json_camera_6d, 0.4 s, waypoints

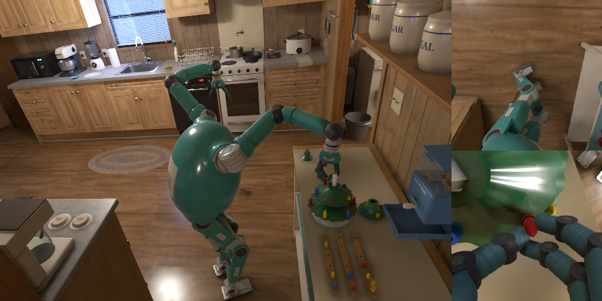R 456 125 1299, 5 87 49, -85 -22 48, 0, tips 0 -6 144, 12 14 146, -12 -1 143. L -39 -339 1941, 11 84 53, 98 -2 -18, 126, tips 0 75 145, 12 -74 147, -12 -74 147. Base. Camera 1000, -12 -84 -53
{"right": {"position": [0.456, 0.125, 1.299], "rotation": [-0.529, 0.436, -0.728, -0.847, -0.220, 0.484], "gripper": 0.000, "thumb": [0.000, -0.006, 0.144], "index": [0.012, 0.014, 0.146], "middle": [-0.012, -0.001, 0.143]}, "left": {"position": [-0.039, -0.339, 1.941], "rotation": [0.144, -0.538, 0.831, 0.983, -0.019, -0.182], "gripper": 0.126, "thumb": [0.000, 0.075, 0.145], "index": [0.012, -0.074, 0.147], "middle": [-0.012, -0.074, 0.147]}, "base": [0.000, 0.000, 0.000]}

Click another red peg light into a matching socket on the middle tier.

{"right": {"position": [0.458, 0.136, 1.306], "rotation": [-0.529, 0.437, -0.727, -0.847, -0.223, 0.483], "gripper": 0.000, "thumb": [0.000, 0.015, 0.131], "index": [0.012, -0.007, 0.137], "middle": [-0.012, -0.010, 0.137]}, "left": {"position": [-0.038, -0.338, 1.941], "rotation": [0.144, -0.537, 0.831, 0.983, -0.018, -0.182], "gripper": 0.126, "thumb": [0.000, 0.075, 0.145], "index": [0.012, -0.074, 0.147], "middle": [-0.012, -0.074, 0.147]}, "base": [0.000, 0.000, 0.000]}
